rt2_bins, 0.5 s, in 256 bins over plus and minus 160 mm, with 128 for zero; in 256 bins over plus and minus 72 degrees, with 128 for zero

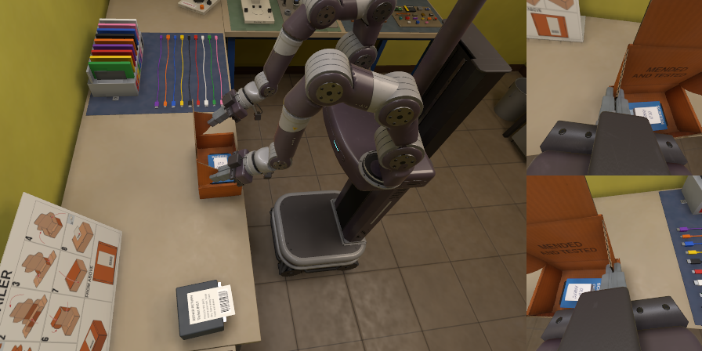R 524 -118 903, 80 13 -59, 17 -99 1, 2. L 522 106 903, 79 -15 -59, -18 -98 0, 6. Base. Camera 523 641 1709, -15 -54 -83, -99 13 10

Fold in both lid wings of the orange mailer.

0 113 137 111 136 99 103 255 114 119 112 120 98 152 255 128 128 128
